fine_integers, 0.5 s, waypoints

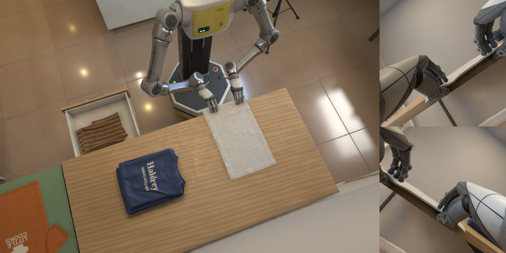R 480 -84 805, 78 9 -62, 61 9 79, 13, tips 16 36 134, 25 66 136, 6 65 136, -12 64 131. L 479 75 804, 78 -9 -62, -61 8 -78, 14, tips 16 -36 134, 25 -66 136, 7 -67 135, -11 -64 132. Base. Camera 1081 -469 2459, -31 11 -94, 33 94 0
48033,-8368,80463,15733,18001,8620,1273,1620,3638,13436,2498,6558,13558,640,6502,13593,-1151,6406,13149,47864,7538,80388,-15862,17973,-8601,1381,1622,-3630,13401,2507,-6607,13589,657,-6655,13524,-1137,-6447,13173,0,0,0

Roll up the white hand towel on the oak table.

48042,-8325,80930,16987,19253,7373,45,1839,5748,12721,2296,5370,13144,639,5753,13269,-1151,5906,13149,47829,7559,80902,-17074,19200,-7333,0,1759,-4276,13429,2453,-5534,13495,661,-5808,13555,-1137,-5320,13104,5,-11,1
